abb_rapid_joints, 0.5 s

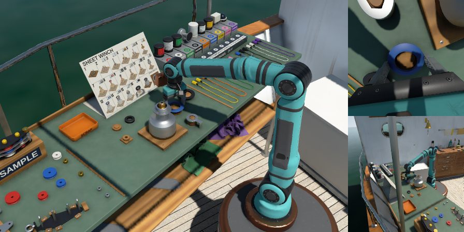R joints -23 0 108 0 72 24, 596 228 34, 0 0 -100, 2 100 0, 90. Base. Camera -597 1037 1168, 64 -43 -64, -56 -83 0
MoveAbsJ [-23.1,-0.2,108.0,-0.1,72.2,24.4], vmax, fine, tool0;
g_MoveTo 90.0;
Set_base [0.0,0.0,0.0];

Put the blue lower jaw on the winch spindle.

MoveAbsJ [-25.6,-2.2,97.1,-0.1,85.2,26.9], vmax, fine, tool0;
g_MoveTo 80.0;
Set_base [-0.1,-0.1,0.0];
